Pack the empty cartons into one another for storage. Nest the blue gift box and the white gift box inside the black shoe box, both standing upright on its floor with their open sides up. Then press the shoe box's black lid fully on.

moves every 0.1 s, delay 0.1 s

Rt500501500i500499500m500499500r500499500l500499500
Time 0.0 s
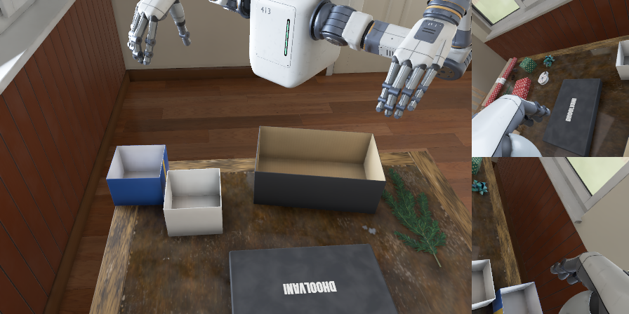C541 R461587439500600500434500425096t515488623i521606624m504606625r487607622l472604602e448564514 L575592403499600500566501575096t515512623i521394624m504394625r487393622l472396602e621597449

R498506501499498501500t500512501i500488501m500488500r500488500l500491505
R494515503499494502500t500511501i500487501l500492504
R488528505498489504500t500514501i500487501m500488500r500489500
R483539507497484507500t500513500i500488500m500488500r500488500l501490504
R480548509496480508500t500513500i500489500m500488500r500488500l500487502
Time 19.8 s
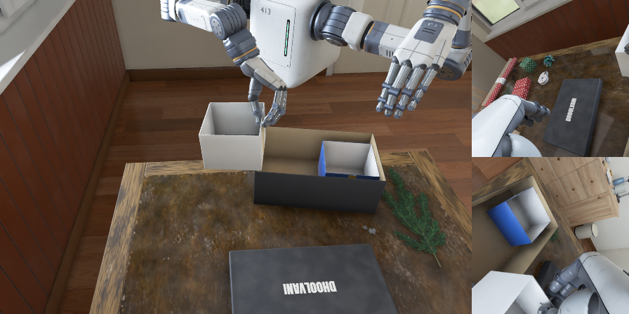C541 R519621424485589458599513492000t516540624i521554625m504552624r488550621l472551609e462579494 L575592403499600500566501575096t515512623i521394624m504394625r487393622l472396602e621597449

R552500525501505499500e520480494
R548500524500504499500e522481495
R539500520500503500500e521484496
R529500514500503500500e518489496
R518500508e511493498
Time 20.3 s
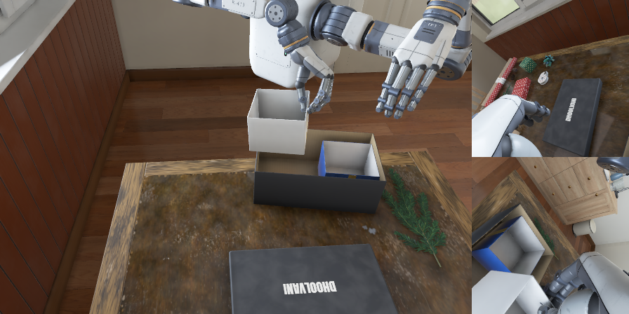C541 R544621437482590459598513485000t516540624i521554625m504552624r488550621l472551609e473570492 L575592403499600500566501575096t515512623i521394624m504394625r487393622l472396602e621597449

R507500503
hold
R500499500
hold
R501503499501498501500
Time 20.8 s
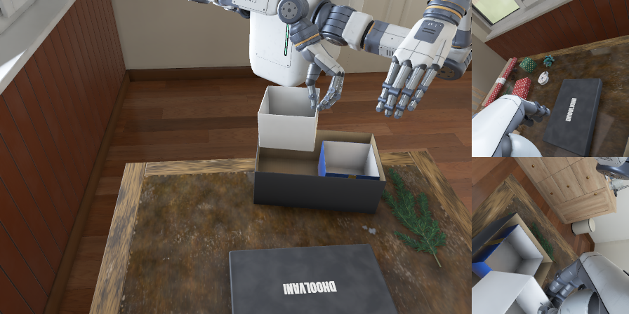C541 R547621438482590459598513484000t516540624i521554625m504552624r488550621l472551609e474569492 L575592403499600500566501575096t515512623i521394624m504394625r487393622l472396602e621597449

R502510498501493504500
R503520497501491506500
R503531498501492505500
R502539499500495503500e502528491
R500543499500498501500e498541491
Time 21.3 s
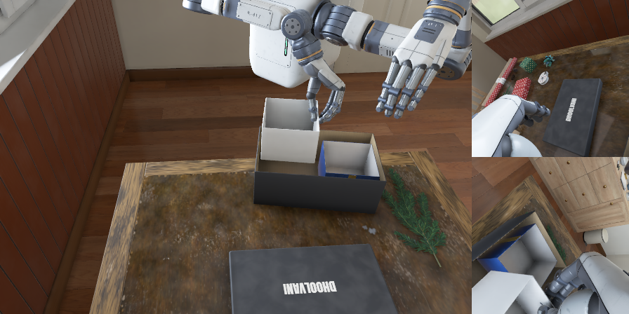C541 R548634437480589459598520496000t516540624i521554625m504552624r488550621l472551609e477578488 L575592403499600499566501575096t515512623i521394624m504394625r487393622l472396602e621597449

R499545500e495549494
R498546501e495552498 Le499500500
R497539501e498547501
R497531501e499536503
R499522501e500524503
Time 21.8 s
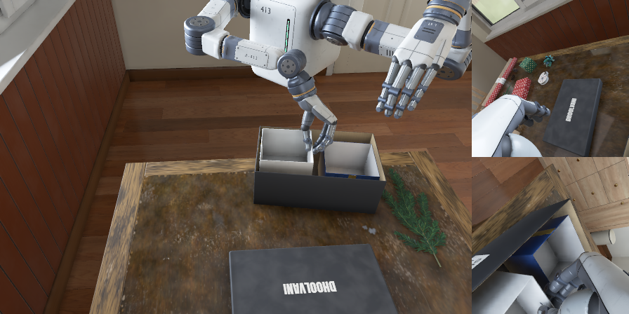C541 R547656437480589459598520496000t516540624i521554625m504552624r488550621l472551609e475603487 L575592403499600499566501575096t515512623i521394624m504394625r487393622l472396602e621597449

R499517501e501520503
R499511500
hold
hold
R501502500t500517493i499489496r500498499
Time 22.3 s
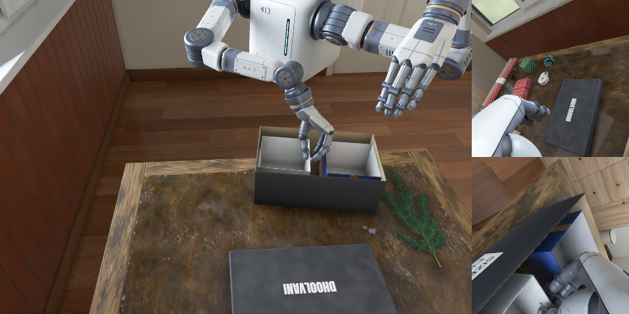C541 R547661437481589458598520496000t516540624i521554625m504552624r488549621l472551609e475609488 L575592403499600499566501575096t515512623i521394624m504394625r487393622l472396602e621597449

hold
Rt500509497i499495498m500499499r500499500
R500502500t501500500i500500499m500501500r500501500e502504500
R498502500t500498500i500502500m500503500r500503500l500502500e500508502
R497502500t500496500i501504500m500505500r500505500l500505500e500508502
R497502500t500494500i500507500m500509501r500509500l500510500e499505502
Rt499494500i500507500m500511501r500509500l500510500
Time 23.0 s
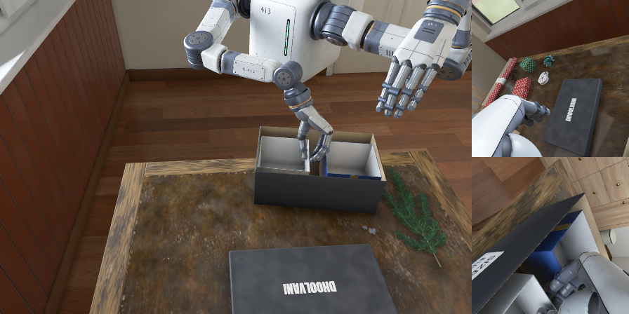C541 R546661437481589458598520496002t516537624i521556625m504553623r488552621l472553609e474611489 L575592403499600500566501575096t515512623i521394624m504394625r487393622l472396602e621597449

Ri500504500m500511502r500508500
Rm500510502l500505500
R501501501m500508502r500503501
hold
hold
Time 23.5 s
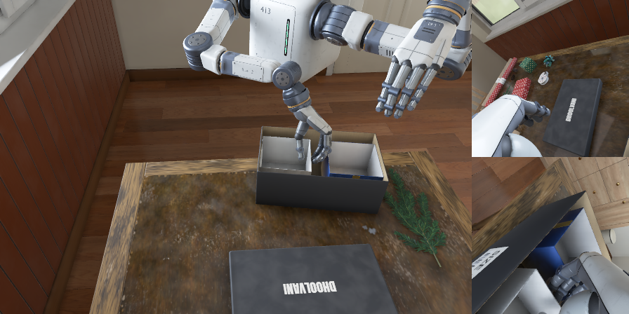C541 R546661437481589458598520496017t515531624i521563625m504564625r488563622l472565609e474612489 L575592403499600499566501575096t515512623i521394624m504394625r487393622l472396602e621597449

Rl501500500
Ri499499500
Ri499498500m500503501
Le496503497
hold
Rm500502501e501500500 Le496504495
Rm500502501
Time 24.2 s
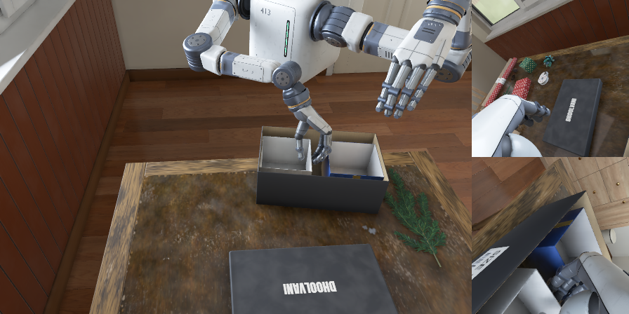C541 R546661437481589459598520496017t515531624i520563626m504564625r488563622l473565609e474612489 L575592403499600500566501575096t515512623i521394624m504394625r487393622l472396602e620598448

Rm500501501 L499500500e496504497
Ri501498500 Le496505496
hold
Rm501501500
Ri500498499m501501500 Le496504496
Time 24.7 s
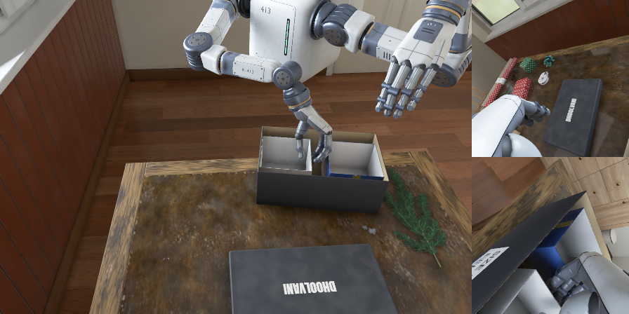C541 R546661437480589459598520496017t515531624i521562626m504564626r488563622l473565609e474612489 L575592403499600499566501576096t515512623i521394624m504394625r487393622l472396602e618599446

Rm501500500
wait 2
R500501500m500501500
Ri499499500
hold
R500500500 L500500499
R500492500 L500503497500498501500
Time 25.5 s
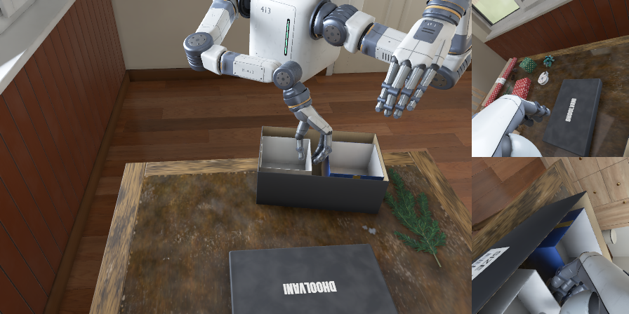C541 R546661437480589459598520496016t515531624i521562625m504562625r488563622l473565609e474612489 L575592403499600499565501576096t515512623i521394624m504394625r487393622l472396602e617600445

R500481500m499502500 L500507494501495503500
R497466500500501501500m499500500 L500511491502491505500
R493456500501503501500m500499500e493463496 L500514487503487506500
R479455501503510503500i501500500e488446498 L500519483503484508500
R464459503506519505500e485440505 L500522480503481510500
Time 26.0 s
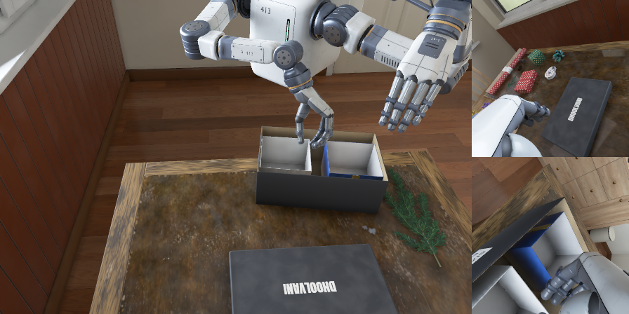C541 R541643438476589462597522490016t515531624i521561625m504563626r488563622l473565609e471597488 L575598397489599502550503587096t515512623i521394624m504394625r487393622l472396602e617606446

R454463505509525506500i500501500e484450511 L500524479504479511500e498521505
R452467507510528506500i500501500e486456514 L500525478504478511500
R454474511512531504500e488464515 L500525477504478511500
R457482514514534502500e489477513 L500524478504478510500
R463491516516535499500e488489511 L500524478504478511500
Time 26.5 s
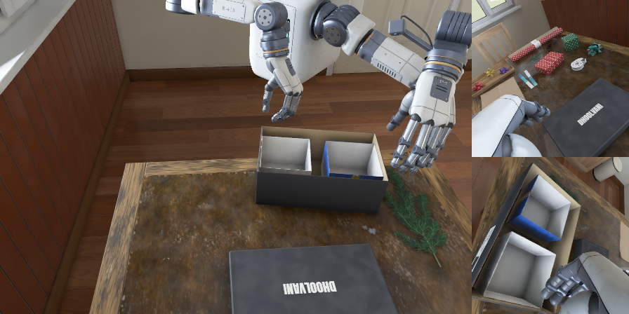C541 R516627444458591500577536448016t515531624i521562625m504562625r488563622l473565609e463575495 L574611385468595502510502599096t515512623i521394624m504394625r487393622l472396602e617615449

R468498518516535498500e487498509 L500524477504478511500
R471502520515534497500e485504509 L500524477504478511500
R472504521515535497500e483505511 L500524477504478511500
R472505518515535496500e483504512 L500522478504478511500
R472504514514535495500e482505514 L500522477504478511500
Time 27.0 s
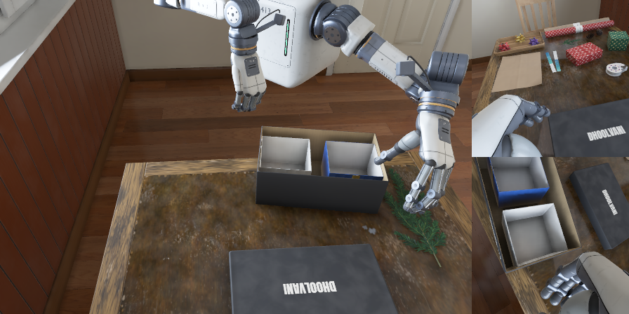C541 R501628456480586548535552422016t515531624i521562625m504562625r488563622l473565609e454576501 L574624372449586492470491595096t515512623i521394624m504394625r487393622l472396602e616619450

R473503509513535493500e482507515 L500522477504478511500
R474503504512535491500e483507515 L500522477504477511500
R475502498510535490500e483509516 L500521477504477511500
R475501493508535489500 L500521476505478511500
R477500487506535487500 L500521476505478511500
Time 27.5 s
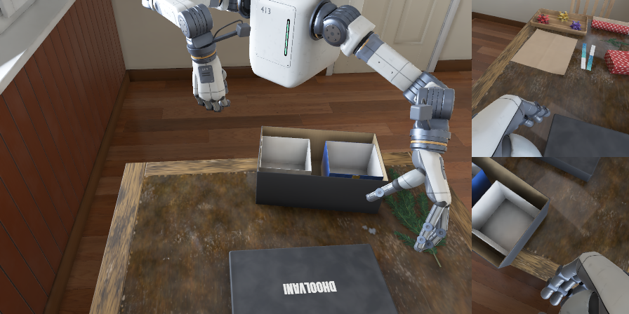C541 R489628458533573561494566425016t515531624i521562625m504562625r488563622l473565609e445581509 L573635358439575475438474574096t515512623i521394624m504394625r487393622l472396602e613619447

R479500482504535486500 L500520477504478511500
R480500477503534485500 L500519477503478511500
R481499473501534485500 L499518477503479510500
R480500469499535485500e493510509 L499516480504482509500e482503486
R478502467498535485500e493510510 L499513483503485507500e483503488
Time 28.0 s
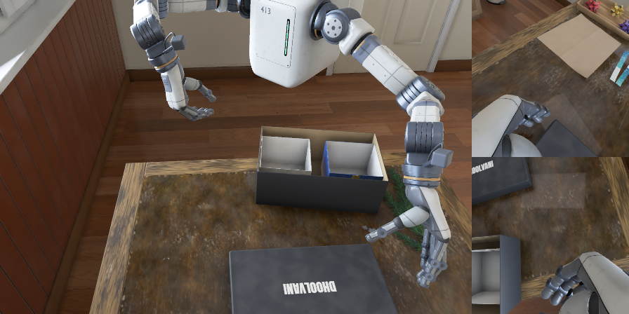C541 R480627444581554525469574440016t515531624i521562625m504562625r488563622l473565609e440588515 L573645345438566457422455543096t515512623i521394624m504394625r487393622l472396602e606619440

R474504466497535486500e493514511 L500509487502488505500
R471507466496535486500e494514509 L499506491501492504500
R466511465494535487500 L499504496501496502500
R462513464493534488500
R461513466493531490500
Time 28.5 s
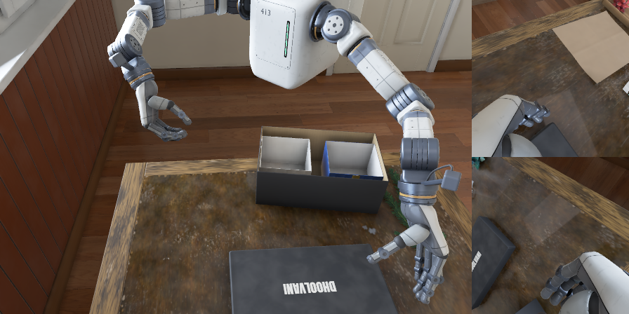C541 R463631422589530464456580458016t515531624i521562625m504562625r488563622l473565609e437596519 L573648341440563451420449532096t515512623i521394624m504394625r487393622l472396602e600621437

R462515469493527492500
R471513476494520494500
R480510484496513497500
R489505492498507499500
R496501497499502500500
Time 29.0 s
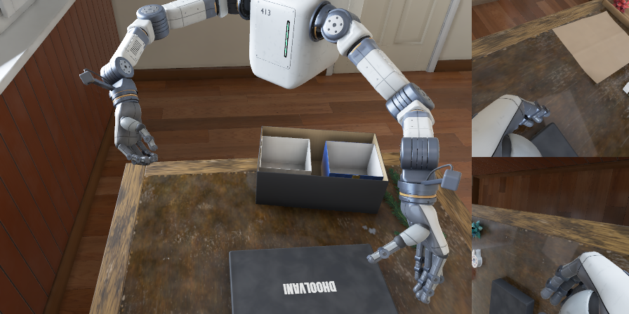C541 R448636410574517435452581466016t515531624i521562625m504562625r488563622l473565609e438603517 L573648341440563451420449532096t515512623i521394624m504394625r487393622l472396602e601621437

hold
hold
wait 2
R501500500
hold
R501499500
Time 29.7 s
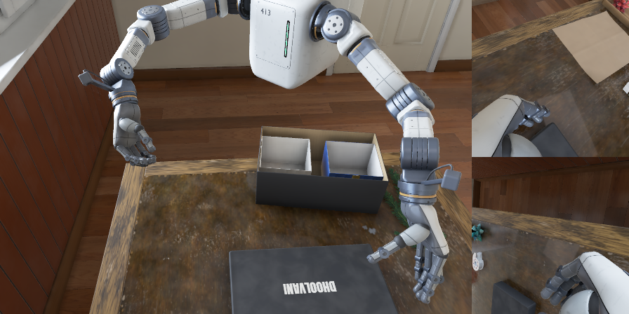C541 R448636410574517435452581466016t515531624i521562625m504562625r488563622l473565609e439603517 L573648341440563451420449532096t515512623i521394624m504394625r487393622l472396602e601621437

hold
R500500500
hold
L500504498
L499513496
L497522494
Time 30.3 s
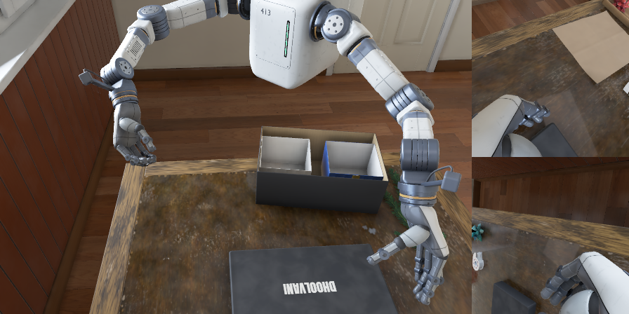C541 R448636410574517435452581466016t515531624i521562625m504562625r488563622l473565609e439603517 L573651340440563451420449532096t515512623i521394624m504394625r487393622l472396602e599622437

L497529494
L496531495
L497527497
L498518499
L500509501
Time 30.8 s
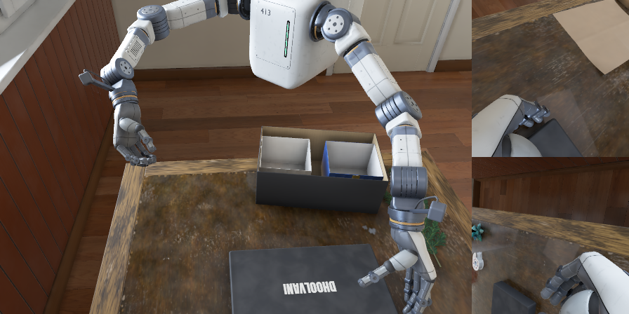C541 R448636410574517435452581466016t515531624i521562625m504562625r488563622l473565609e439603517 L571665338440563451420449532096t515512623i521394624m504394625r487393622l472396602e595627436

hold
L500500500
hold
L497500499
L491500499
L483500498499501500500
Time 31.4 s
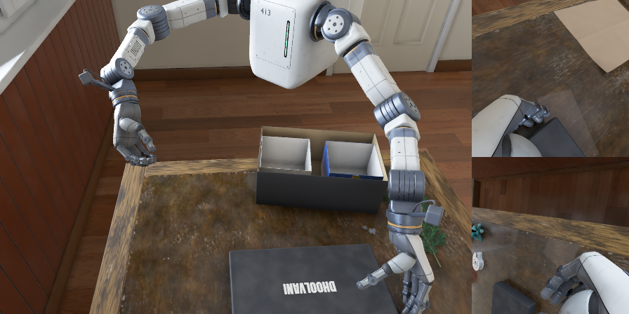C541 R448636410574517435452581466016t515531624i521562625m504562625r488563622l473565609e439603517 L571665338440563451420449532096t515512623i521394624m504394625r487393622l472396602e594627436

L477499497499504500500
L472499496500506500500
L469500496500508500500
L467500496500508500500
L467499497500508500500
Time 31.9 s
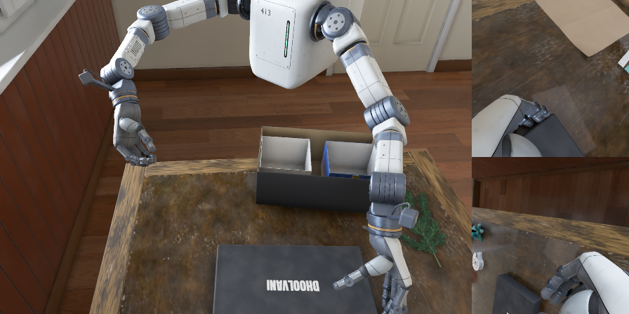C541 R448636410574517435452581466016t515531624i521562625m504562625r488563622l473565609e439603517 L558665336436563456423449538096t515512623i521394624m504393625r487393622l472396602e587628434

L466499498500508500500
L467500499500508500500
L467500500500509500500
L467499501500508500500
L467499502500507500500
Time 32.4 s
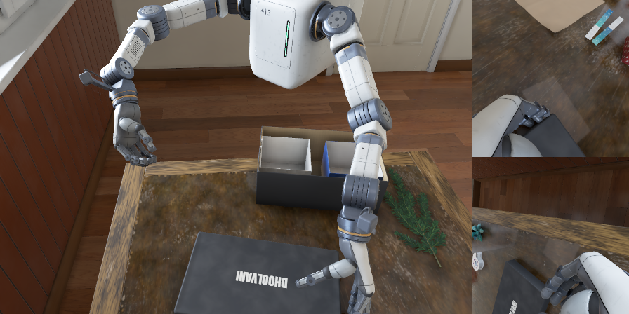C541 R448636410574517435452581466016t515531624i521562625m504562625r488563622l473565609e439603517 L538665336430563467431449551096t515512623i521394624m504393625r487393622l472396602e574626430

L467500503500506500500
L467500504500505500500
L467499505500504500500
L468500506500503500500
L468500506499503501500
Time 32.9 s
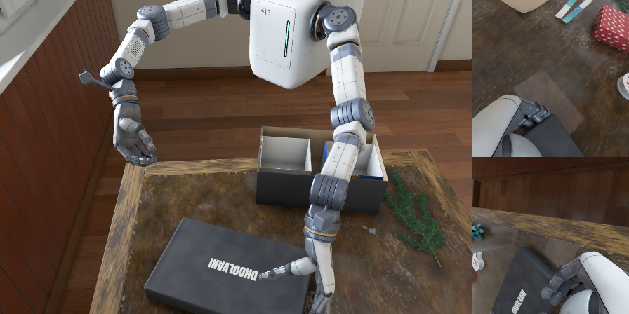C541 R448636410574517435452581466016t515531624i521562625m504562625r488563622l473565609e439603517 L521665338427563474435449557096t515512623i521394624m504393625r487393622l472396602e565625429

L468500507499503501500
L467499509500503500500
L468499510500503500500
L469500510500503500500
L469500511500503500500
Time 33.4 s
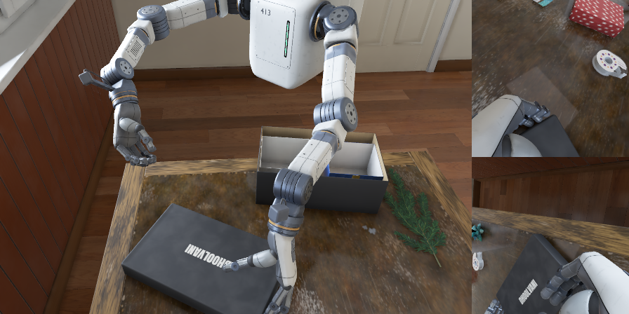C541 R448636410574517435452581466016t515531624i521562625m504562625r488563622l473565609e439603517 L504665342425563478439449561096t515512623i521394624m504393625r487393622l472396602e555625429

L469500512500503500500
L471500512500503500500
L475500511e489496502
L485498507
L500496500
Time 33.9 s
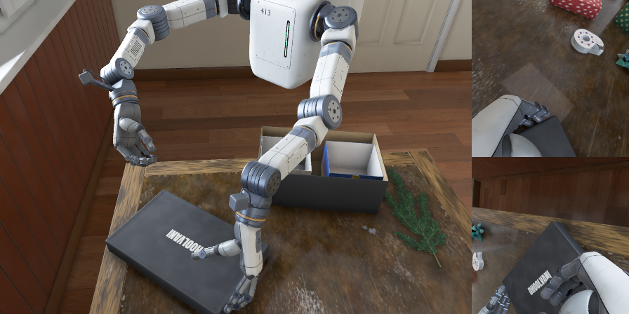C541 R448636410574517435452581466016t515531624i521562625m504562625r488563622l473565609e439603517 L488665348425563482442449564096t515512623i521394624m504393625r487393622l472396602e547623431

L510491496
L513485495
L510478496
L506471497
L503470499
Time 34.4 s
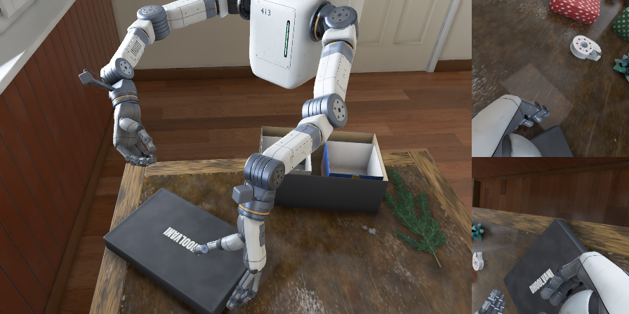C541 R448636410574517435452581466016t515531624i521562625m504562625r488563622l473565609e439603517 L491657347425563481442449564096t515512623i521394624m504393625r487393622l472396602e551621429

L501476500
L501485499
L501492499
hold
hold
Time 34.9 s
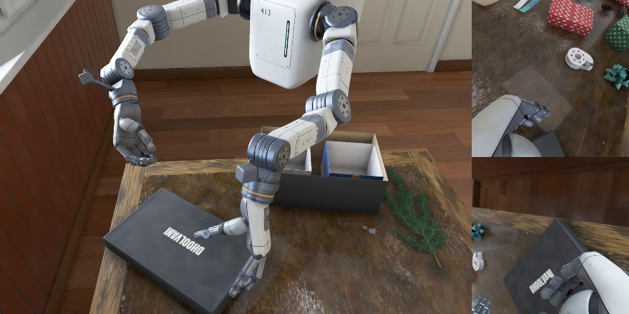C541 R448636410574517435452581466016t515531624i521562625m504562625r488563622l473565609e439603517 L492648347424563482442449564096t515512623i521394624m504393625r487393622l472396602e551619428

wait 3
Rt509504500i501512502m500504501
Rt532517495i505540499m499525505r498513503l498504500
Rt548533482i509562487m500558500r495538502l491520499
Rt542548467i511565470m501580479r492565488l485537492
Rt523542467i509546468m502566469r491568471l482547479
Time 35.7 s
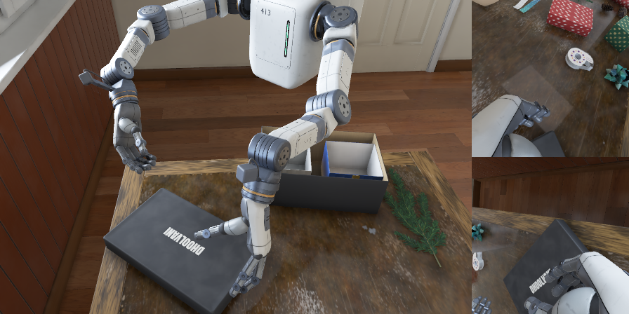C541 R448636410574517435452581466040t556552615i528613621m504604631r485588626l467577609e439603517 L492648347424563482442449564096t515512623i521394624m504393625r487393622l472396602e551619428

Rt508523479l487535478
Rt499511491m501514485r497521480l493519484
Rt498504497l497510489
hold
R497500497 L503500502503502503500
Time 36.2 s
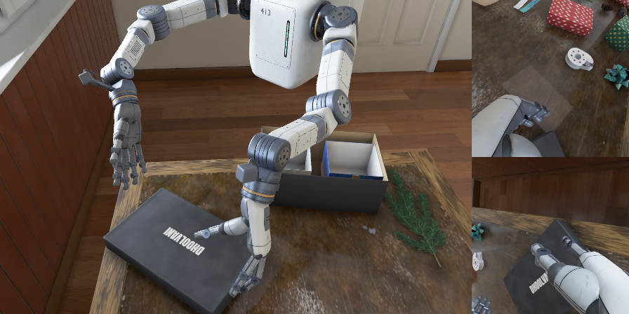C541 R448636410574517435452581466049t569587587i535646593m506657598r477647594l451622584e439603517 L492648347424563482442449564096t515512623i521394624m504393625r487393622l472396602e551619428

R494500495 L508500505506504507500
R492500494500499500500 L516499508509507512500
R492500495 L521498511512510516500
R495500496 L524497512514511518500
L523497512514511518500
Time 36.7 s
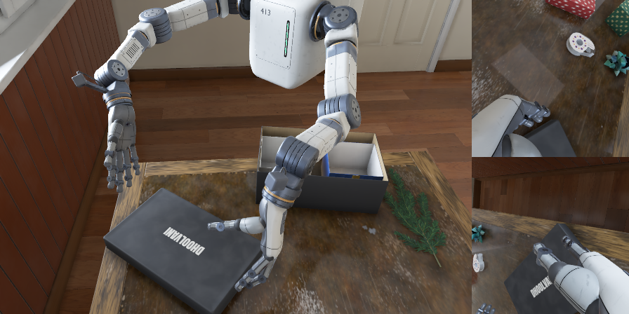C541 R445636408575517436452581466049t568588587i535646593m506657598r477648594l450624582e441604513 L498647351414550497459433561096t515512623i521394624m504393625r487393622l472396602e559622428

R499500500 L520497511512509516500
L513498508509507512500
L507499504505504506500
hold
L500500500500500500500
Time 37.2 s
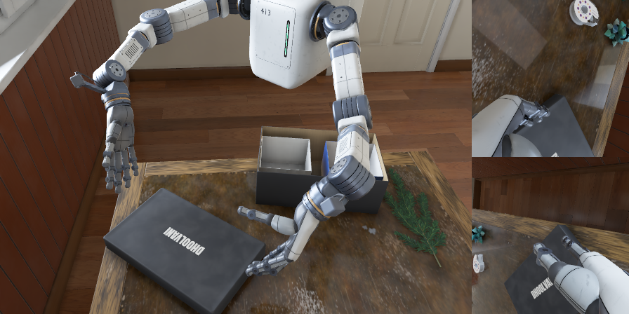C541 R445636407575517436452581466049t568588587i535646593m506657598r477648594l450624582e441604513 L506644357405526518487415552096t515512623i521394624m504393625r487393622l472396602e565621427

hold
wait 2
R501509498500501500500 L498510501
R503520495500503500500 L497519501500501500500
R505528494500504500500 L496525501
R505530494500504500500 L495526501500501500500
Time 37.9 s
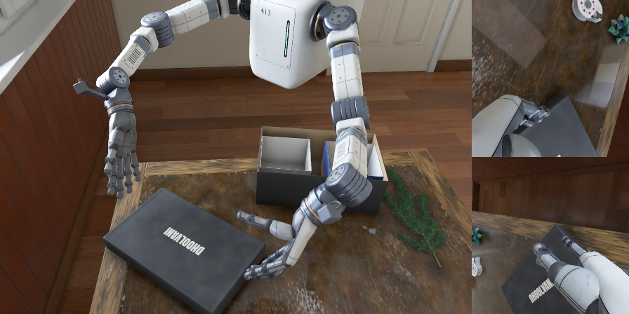C541 R446643406572517433451581467049t568588587i535646593m506657598r477648594l450624582e443608512 L505651357405526519487415552096t515512623i521394624m504393625r487393622l472396602e564623428

R504528496500503500500 L496525502
R503525497 L496521503
R505515496 L495512504
R508507494 L493505506
R510501494 L491501506
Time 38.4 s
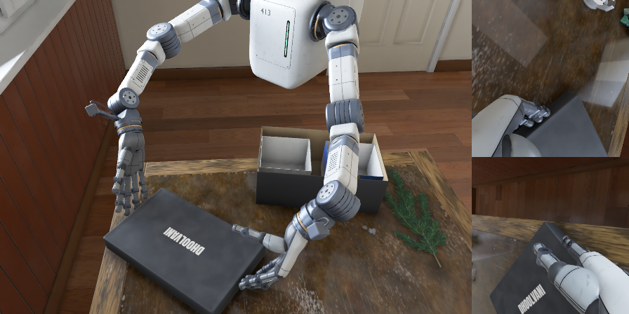C541 R449653403571516431450581468049t568588587i535646593m506657598r477648594l450624582e447613509 L502660359405526519487415552096t515512623i521394624m504393625r487393622l472396602e562626429

R508500495 L492501506
R507500496 L493501505
hold
R505500498m499497504 Lm499503501
Rm499496505r499497503 Lm499504501r499502501
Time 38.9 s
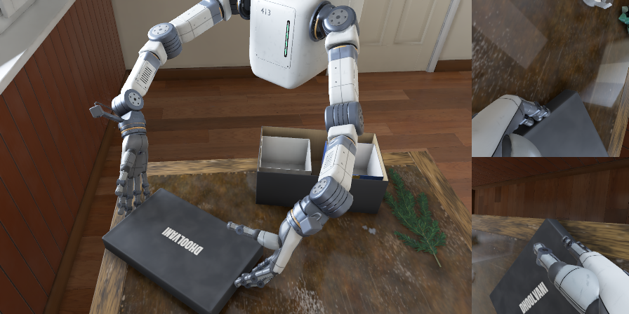C541 R450654402569518430448580470050t568588587i535646593m506659594r478650591l450624582e447613508 L500660360405527518486416553096t515512623i521394624m505391625r488392621l472396602e562628430

R505499499r499497504 L497500502
R505494499m499496505r499496504 L497495502m498505501
R506487499m499496506r499496504 L499489503
R511482500r500496505e493489504 L503483504m499506502r500503501
R515480501m500495507e492487505 L508482506
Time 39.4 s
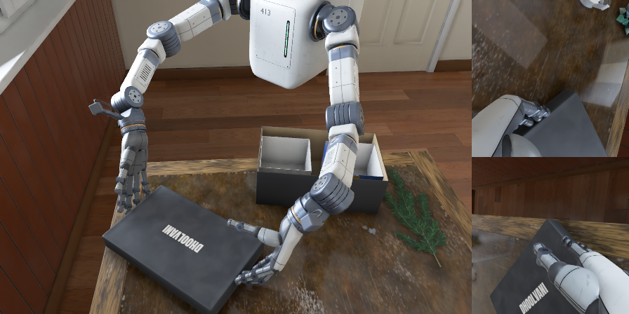C541 R450651402569519430448580470050t568588587i535646593m505659595r477649591l450624582e446612508 L501657360406527518486416552096t515512623i521394624m504391625r487392621l472396602e563628430

R521477502499498498500e491484506 L514479507501499502500m499507502
R525473502499497498500m500494507r500496506 L519475509e524505503
R528471503 L522472510502499502500m499507501
R529470503498497497500m500494507 L522472510m500508501r500503500
R530471504498496497500r501496505 L523472510502500502500
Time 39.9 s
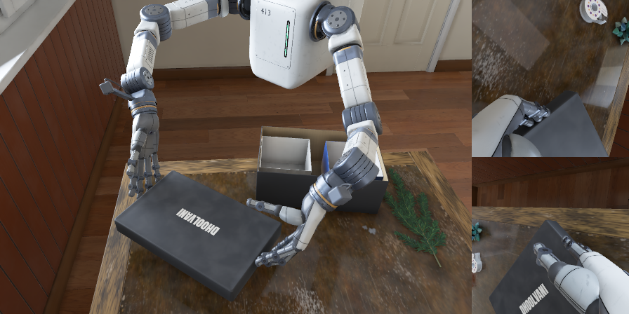C541 R460638404570519431449580470049t568588587i535646593m505657597r476648593l450624582e442601512 L512644363405527515484416552096t515512623i521394624m504392625r487393622l472396602e573629431

R530470504r501496505 L523472510501500502500
R530470504499496498500 L523472511501499502500m499508501
R530471504m500495507r501496505 L523472512502499502500r500502501
R530473505498496497500 L524474513502499502500
R531474506498495497500 L525477515502499502500m499507502
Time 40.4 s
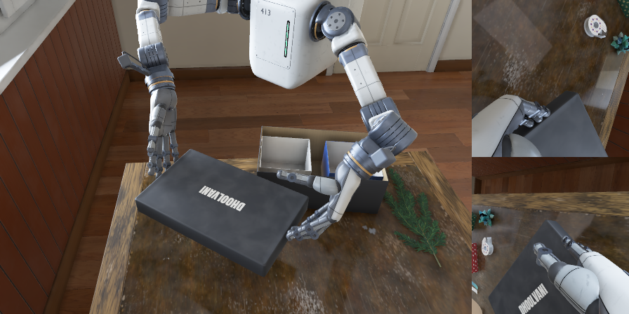C541 R474622407573519434450580467049t568588587i535646593m505658597r477648593l450624582e441587514 L528628368405527511482416551096t515512623i521394624m504393625r488394622l472396602e587627433

R531477508499495498500e502483502 L526479518501499502500
R531479510499495498500m500494507e502484502 L527481520501498502500r500501501
R531483511498494497500e501489503 L527485522502497502500m499508502
R529486512498494497500m500494507 L526488524502497502500
R529489513498494497500 L526490526501497502500e521507519
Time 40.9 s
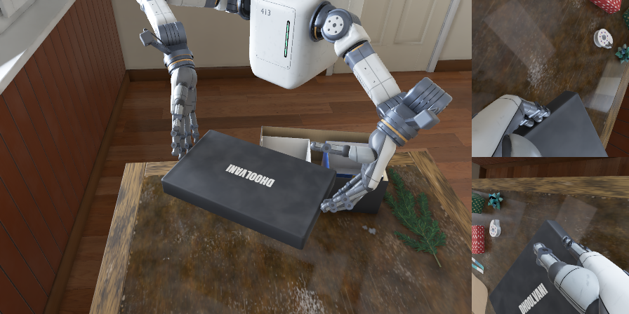C541 R487613413577519440452580464049t568588587i535646593m506657597r477648593l450624582e442578515 L543619378404527505479416550096t515512623i521394624m504392625r488393622l472396602e598628439

R529491515498493497500 L526493528501496502500m499509501e524506522
R528494516499492497500 L525496530502496502500r499502500e524507525
R527497516499492497500 L524498531502496502500m499510501e521509526
R526499516498493497500m500494508 L523501531501496502500e518511529
R526501517498493497500 L523503532501496502500r500501500e516511531
